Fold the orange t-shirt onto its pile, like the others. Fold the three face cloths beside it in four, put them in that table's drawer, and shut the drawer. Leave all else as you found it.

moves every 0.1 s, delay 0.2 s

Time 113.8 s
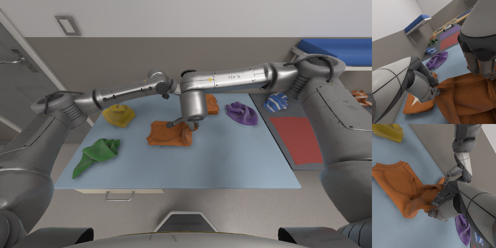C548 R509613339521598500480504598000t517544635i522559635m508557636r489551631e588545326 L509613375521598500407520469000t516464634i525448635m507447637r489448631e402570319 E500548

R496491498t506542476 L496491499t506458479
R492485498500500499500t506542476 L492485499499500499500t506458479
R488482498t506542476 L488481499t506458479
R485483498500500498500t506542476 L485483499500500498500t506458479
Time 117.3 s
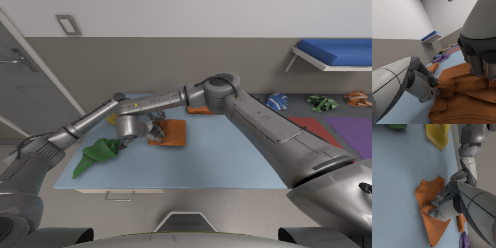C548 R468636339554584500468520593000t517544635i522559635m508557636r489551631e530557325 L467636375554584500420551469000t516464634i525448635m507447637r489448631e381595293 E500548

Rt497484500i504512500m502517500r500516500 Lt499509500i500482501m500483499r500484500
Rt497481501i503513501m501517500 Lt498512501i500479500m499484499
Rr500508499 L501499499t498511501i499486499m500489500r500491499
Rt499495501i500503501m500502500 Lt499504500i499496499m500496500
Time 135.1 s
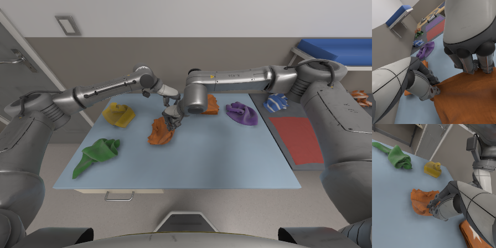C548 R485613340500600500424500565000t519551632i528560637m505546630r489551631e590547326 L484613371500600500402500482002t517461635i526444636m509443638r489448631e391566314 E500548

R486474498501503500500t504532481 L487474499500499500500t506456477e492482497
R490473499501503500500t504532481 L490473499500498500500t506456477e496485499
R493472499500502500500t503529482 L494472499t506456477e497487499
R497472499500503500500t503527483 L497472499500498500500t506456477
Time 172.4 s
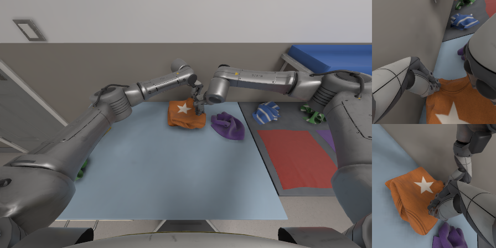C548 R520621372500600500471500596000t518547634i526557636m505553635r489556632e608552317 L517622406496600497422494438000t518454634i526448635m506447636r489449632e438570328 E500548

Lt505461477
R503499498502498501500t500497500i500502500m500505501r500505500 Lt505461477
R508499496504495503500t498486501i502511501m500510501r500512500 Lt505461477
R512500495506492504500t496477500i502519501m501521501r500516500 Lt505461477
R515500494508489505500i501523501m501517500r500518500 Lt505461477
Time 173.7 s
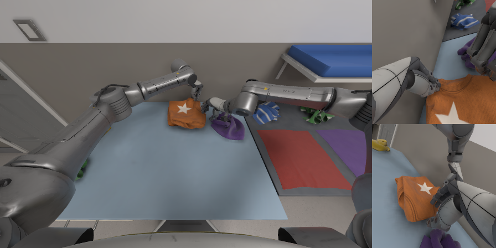C548 R532622370478595523441468574039t514523634i525578635m506578636r489578632e630555299 L517622406496600497422494438000t518454634i526448635m506447636r489449632e438570328 E500548

R507503498509489506500e498478503 Lt505461477e504501500
R505504498509489506500e492477508 Lt505461477
R504506498507489507500e490481510 Lt505461477
R504506501506489509500e489489511 Lt505461477
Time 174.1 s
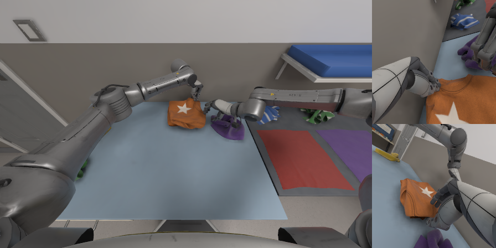C548 R535624369465589530433454558038t514524634i525578635m506578636r489578632e631548298 L517622406496600497422494438000t518453634i526448635m506447636r489449632e438571328 E500548

R502510500506488509500e489503512 Lt505461477
R502510501506489509500e490510511 Lt505461477
R501510501505491508500 Lt505461477
R500507501503493505500 Lt505461477
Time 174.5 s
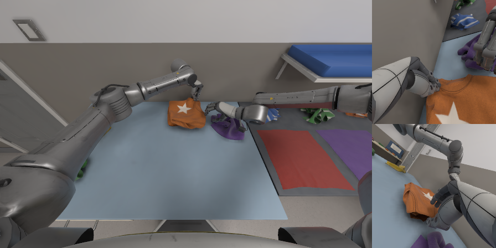C548 R536628370449580531432441542038t514524634i525578635m506578636r489578632e628548302 L517622406496600497422495438000t518453634i526448635m506447636r489449632e438570328 E500548

R499504500502496503500 Lt505461477
Lt505461477
Lt505461477
Lt505461477
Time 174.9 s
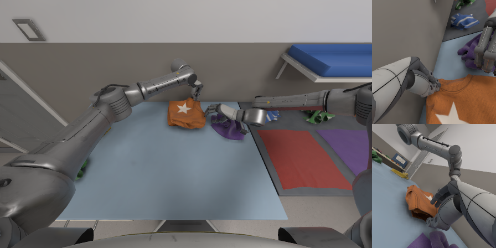C548 R537630370443576530433435536038t514524634i525578635m506578636r489578632e627550303 L517622406496600497422494438000t518453634i526448635m506447636r489449632e438570328 E500548

Lt505461477
R498500499 Lt505461477
R496502500 Lt505461477
R495503501 Lt505461477
R495503501 Lt505461477
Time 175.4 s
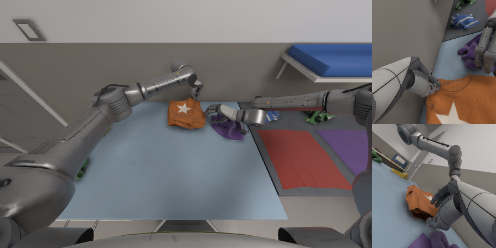C548 R536630371443576530433435536038t514524634i525578635m506578636r489578632e627550303 L517622406496600497422494438000t518453634i526448635m506447636r489449632e438570328 E500548

R496503500500500501500 Lt505461477
R496503500 Lt505461477
R496503501 Lt505461477
R495503501501500500500 Lt505461477
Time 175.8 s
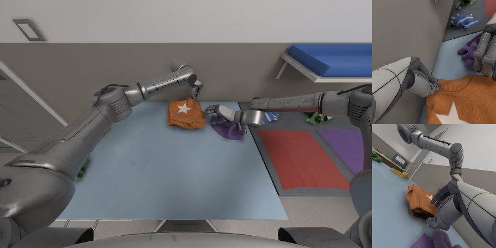C548 R534632371442576530433435536038t514524634i525578635m506578636r489578632e625553304 L517622406496600497422494438000t518453634i526448635m506447636r489449632e438570328 E500548

R495503500 Lt505461477
R495503500 Lt505461477
R496503501501500501500 Lt505461477
R496503501 Lt505461477
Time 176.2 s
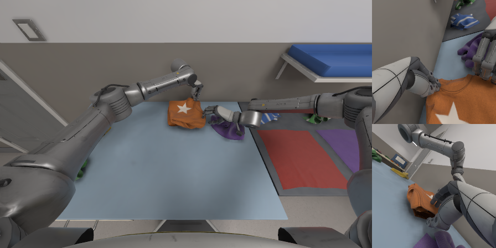C548 R533634372442576530433434535038t514524634i525578635m506578636r489578632e625555305 L517622406496600497422494438000t518453634i526448635m506447636r489449632e438570328 E500548

R496503500 Lt505461477
R496503500500499500500 Lt505461477
R497502500 Lt505461477
Lt505461477
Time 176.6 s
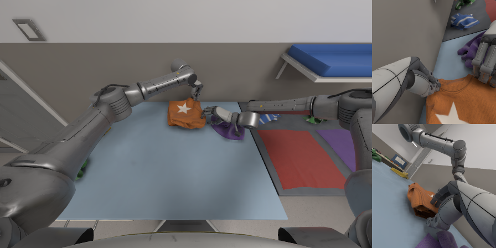C548 R531636373441575531434434534038t514524634i525578635m506578636r489578632e623557306 L517622406496600497422494438000t518453634i526448635m506447636r489449632e438570328 E500548

R499499499 Lt505461477
Lt505461477
Lt505461477
Lt505461477
Rt500501500m500498500r500498500 Lt505461477
R499498499t501505500i500497501m500495500r500495500 Lt505461477
R498497499i500496501m500494500r500494500 Lt505461477
R497496500t501505500i500495500m500494500r500494500 Lt505461477
R497496500t501505500i500494500m500494500r500494500 Lt505461477
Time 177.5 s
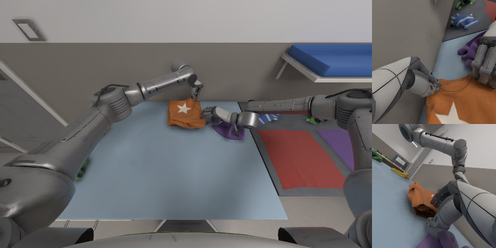C548 R531636373441575530434434534033t515526634i525577636m506575636r489575632e623557307 L517622406496600497422494438000t518453634i526448635m506447636r489449632e438570328 E500548

R498497500t501504500i500493499m500494499r500494500 Lt505461477
R498497500t501504500i500494500m500494500r500494500 Lt505461477
R498496500t501504500i500494500m500494500r500494500 Lt505461477
R497496499t501504500i500495500m500495500r500494500 Lt505461477
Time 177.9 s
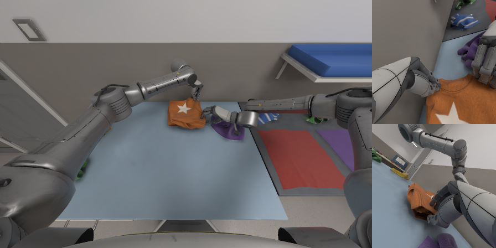C548 R530635373441575530434434534022t515532634i525570636m506569636r489568632e622557307 L517622406496600497422494438000t518453634i526448635m506447636r489449632e438570328 E500548

R497496499t501504500i500494500m500494499r500494499 Lt505461477
R497496500t501505500i500494500m500494500r500494499 Lt505461477
Ri500494500m500494500r500494500 Lt505461477
Rt501505500i500494500m500495500 Lt505461477
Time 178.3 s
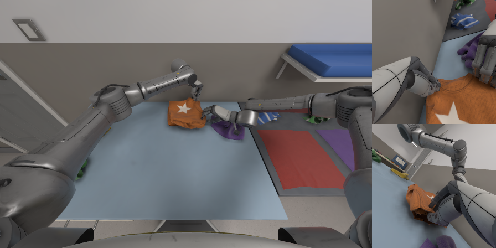C548 R530633373441575530433434534009t516537634i525563636m506561635r489560631e622556307 L517622406496600497422494438000t518453634i526448635m506447636r489449632e438570328 E500548

Rt501505500i500493499m500494499r500495500 Lt505461477
Rt501505500i500493499m500494499r500495500 Lt505461477
Rt501505500 Lt505461477
Rt501507499 Lt505461477
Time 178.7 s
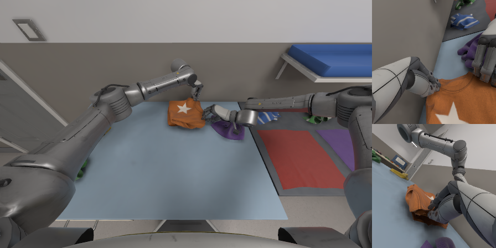C548 R529633374441575530433434534000t517541635i525556636m507555636r489554632e622556307 L517622406496600497422494438000t518453634i526448635m506447636r489449632e438570328 E500548

Rt501507498 Lt505461477
Rt503523491i496487495m499491496 Lt505461477
Rt505537482i494479490m499487493 Lt505461477
Rt506544475i493475487m498485491 Lt505461477
Rt506544476 Lt505461477
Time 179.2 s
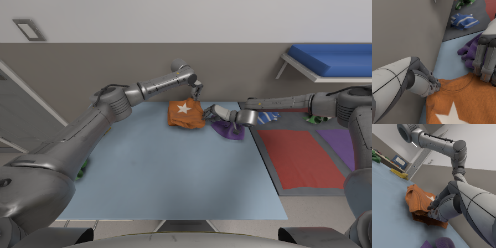C548 R529633374441575530434434534000t517542635i525554636m507554636r489551632e622556307 L517622406496600497422494438000t518453634i526448635m506447636r489449632e438570328 E500548

R499499499t506543476m496486492 Lt505461477
Rt506543476 Lt505461477
Rt506542476 Lt505461477
Rt506542476m498485492 Lt505461477
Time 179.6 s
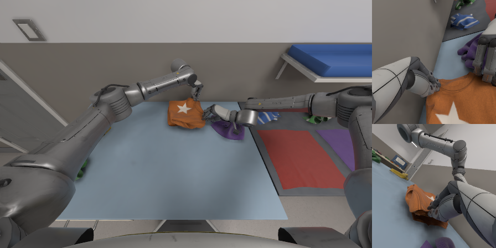C548 R529633374441575530434434534000t517543635i525554636m508554636r489551632e622556307 L517622406496600497422494438000t518453634i526448635m506447636r489449632e438570328 E500548

Rt506542476 Lt505461477
Rt506542476 Lt505461477
Rt506542476 Lt505461477
Rt506542476 Lt505461477
R498495499499501499500t506542476 L499499499500501500500t505461477
R497489498499503497500t506542476 L499498499500502500500t505461477
R495483496498504495500t506542476 L498496498501503500500t505461477
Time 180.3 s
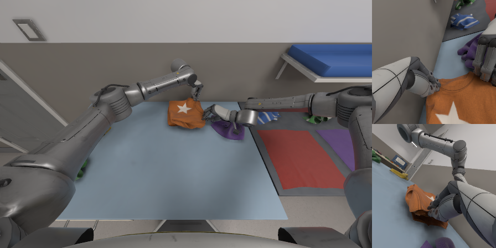C548 R529632374441575530433434535000t517544635i525554636m506552636r489551632e622555307 L517622406496600496422494438000t518453634i526448635m506447636r489449632e438570328 E500548

R493479495496505494500t506542476 L497494497501504499500t505461477
R491476496495507493500t506542476 L496493498500504499500t505461477
R488477496495507492500t506542476 L495492499500504499500t505461477
R486479496494507491500t506542476 L495490499501504499500t505461477
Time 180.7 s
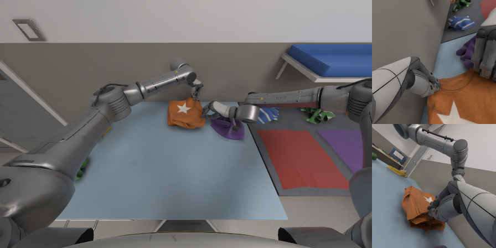C548 R528626373449580530431440542000t517544635i525554636m506552636r489551632e624550306 L516620406496600497419495442000t518453634i526448635m506447636r489449632e437570328 E500548

R484480497494507491500t506542476 L494488498502504498500t505461477
R481480497494507491500t506541477 L492486498502504498500t505461477
R480481496493507491500t506541477 L491485498501504498500t505461477
R480480496493507491500t506541477e485489511 L491484499500503498500t505461477
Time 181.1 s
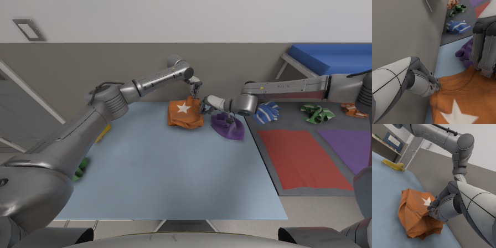C548 R522617372464589527430455555000t517544635i525555636m506552636r489551632e622541307 L514616406498600500415498447000t518454634i526448635m506447636r489449632e434568328 E500548

R482481497493508492500t506541477e484488511 L491484499500503498500t505461477
R483481497493508492500t506541477e482487512 L491483498501503499500t505461477
R483480497494508493500t506541477e480485512 L490483498t505461477
R483480497494507493500t506541477e478483512 L490482498500501500500t505461477
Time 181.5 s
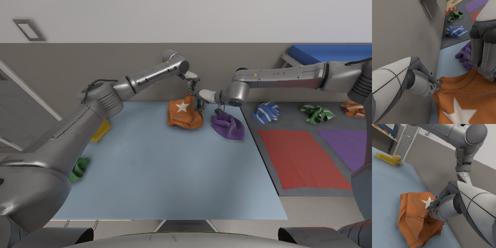C548 R516611371477595521432468566000t517544634i526555636m506552636r489551632e618538310 L511610406500600500413500450000t518453634i526448635m506447636r489449632e431566328 E500548

R483481498494507493500t506541477e475481512 L489481498499501500500t505461477
R485483499494507494500t506541477 L491482498500502500500t505461477
R489487499495505496500t506541477 L492487497t505461477
R494491499497503498500t506541477 L495492498t505461477
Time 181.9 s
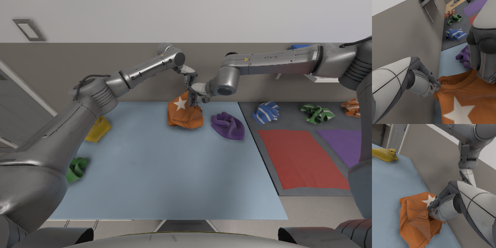C548 R510603370488598514437481575000t518545634i526555636m506552636r489551632e610530314 L507603406500600500412500452000t518454634i526448635m506447636r489449632e428563329 E500548

Rt506541477 Lt505461477
R500499498t506541477 Lt505461477
Rt506541477 Lt505461477
Rt506541477 Lt505461477
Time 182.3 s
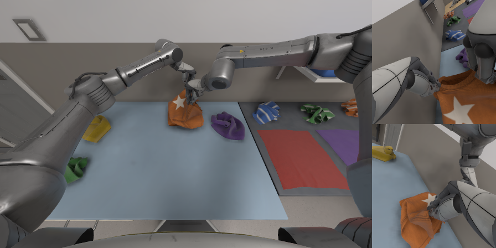C548 R508600370491599511439486578000t518545634i526555636m506552636r489551632e605526316 L506600405500600500412500453000t518454634i526448635m506447636r489449632e426561328 E500548

Rt506541477 Lt505461477
Rt506541477 L499498499t505461477
R496495498500500499500t506541477 L496495499t505461477
R491490497499501499500t506541477 L491489498t505461477
R485483495498501498500t506541477 L485483498t505461477
R480478493497501497500t506541477 L481478498t505461477
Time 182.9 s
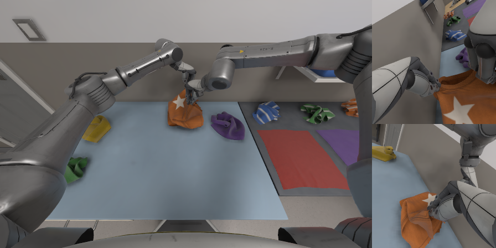C548 R507599370492599511439487578000t518545634i526555636m506552636r489551632e604525316 L505599405500600500412500453000t518454634i526448635m506447636r489449632e425560328 E500548

R479475492496502497500t506540477 L481474498t505461477
R482474492496502497500t506540477 L482473498t505461477e492485499
R485474492497502497500t506540477 L486473497t505461477e494482500
R489474492497502497500t506540477 L489474497t505461477e497485500
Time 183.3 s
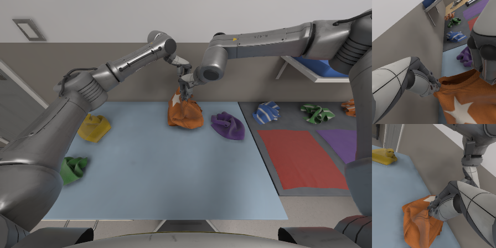C548 R501591368495600507441492580000t518545634i526555636m506553636r489551632e598521318 L498592405500600500412501453000t518454634i526448635m506447636r489449632e421557328 E500548

R492474491497501498500t506540477 L493473497t505461477
R496473491497501498500t506540477 L496473497t505461477
R499472491498502499500t506540477 L499472496t505461477
R501470491t506540477 L501470496500499501500t505461477
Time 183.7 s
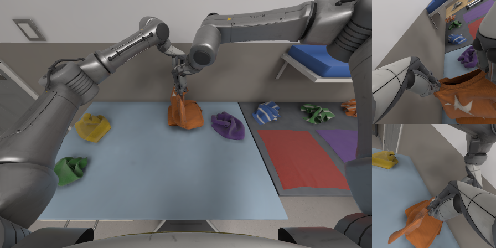C548 R495580364499600502442498582000t518545634i526555636m506553636r489551632e592513317 L493579404500600500412501453000t518454634i526448635m506447636r489449632e418549327 E500548

R502471490500502500500t506540477 L502470495t505461477
R502470490t506540477 L503469495500499500500t505461477
R502470490t506540477e501485492 L502470494t505461477
R503470490500501500500t506540477 L502469493500499500500t505461477
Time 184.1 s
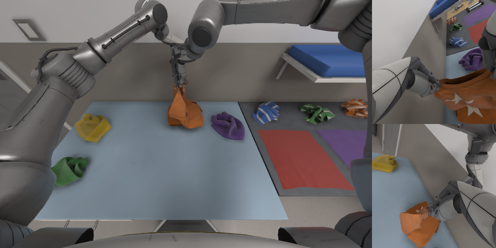C548 R496567361500600501445499583000t518545634i526555636m506553636r489551632e593507314 L494567403500600500412500452000t518454634i526448635m506447636r489449632e419542327 E500548

R504471488500502499500t506540477 L503470492t505461477
R504472487499502499500t506540477 L504471492500499500500t505461477
R504473487499502500500t506540477 L504473492500498500500t505461477
R504474488t506540477 L504474492t505461477e506483499
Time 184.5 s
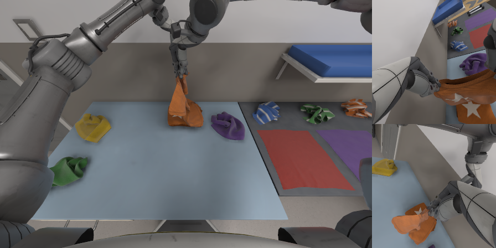C548 R497555357501600501446499584000t518545634i526555636m506553636r489551632e594500310 L495555400500600500413500451000t518454634i526448635m506447636r489449632e420536327 E500548

R506475486500501500500t506540477 L506475490501498500500t505461477
R508477484t506540477 L507476489501498500500t505461477
R510478483500501500500t506540477 L510477487500497500500t505461477
R512478482499502500500t505540477 L512477486500497500500t505461477
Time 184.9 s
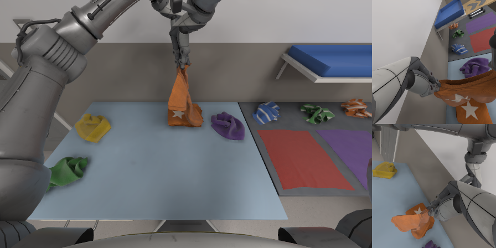C548 R499546353500600501447499585000t518545634i526555636m506553636r489551632e596497307 L497546397500600500414500449000t518454634i526448635m506447636r489449632e420531326 E500548

R515479481t505540477 L515478485t505461477
R516479480t505540477 L516479484501498500500t505461477
R517480480500501499500t505540477 L517480483501497500500t505461477
R518482479t505540477 L518481482500497500500t505461477
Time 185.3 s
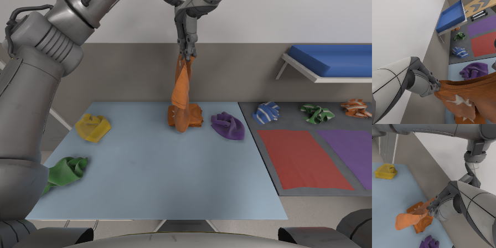C548 R504537347500600501449499586000t518545634i526555636m506553636r489551632e601493302 L502537391500600499415500447000t518454634i526448635m506447636r489449632e422525325 E500548

R516485480499501500500t505540477 L516484484500498500500t505461477
R513488485499501500500t505540477e510496488 L512488488t505461477
R507493491t505540477 L507493493500499500500t505461477
Rt505540477 Lt505461477
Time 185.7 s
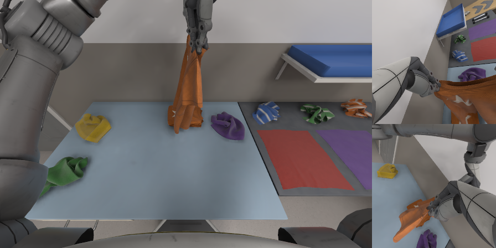C548 R511530339500600501449499586000t518545634i526555636m506553637r489551632e607491296 L509529384500600500417500444000t518454634i526448635m506447636r489449632e425521325 E500548

Rt505540477 Lt505461477
R499500498t505540477 Lt505461477
Rt505540477 Lt505461477
Rt505540477 Lt505461477
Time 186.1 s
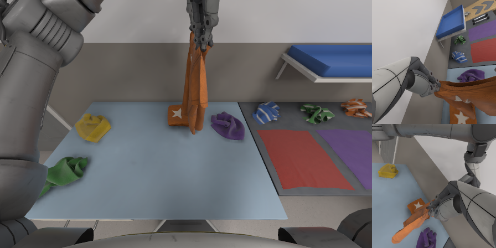C548 R513528338500600501450499586000t518545634i526555636m506553636r489551632e609490293 L511527382500600499418499443000t518453634i526448635m506447636r489449632e426519325 E500548

Rt505540477 Lt505461477
Rt505540477 Lt505461477
Rt505540477 Lt505461477
Rt505540477 Lt505461477 B495504500
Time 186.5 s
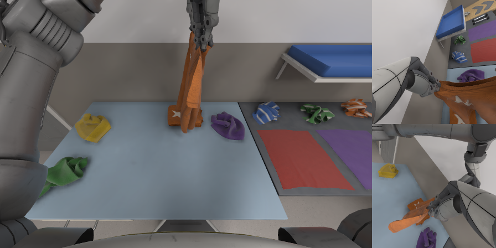C548 R513528337500600501450499586000t518545634i526555636m506553637r489551632e609489293 L511527382500600499418499443000t518453634i526448635m506447636r489449632e426519325 E500548

Rt505540477 Lt505461477 B484511500
Rt505540477 Lt505461477 B472519500
Rt505540477 Lt505461477 B462526501
Rt505540477 Lt505461477 B454531501
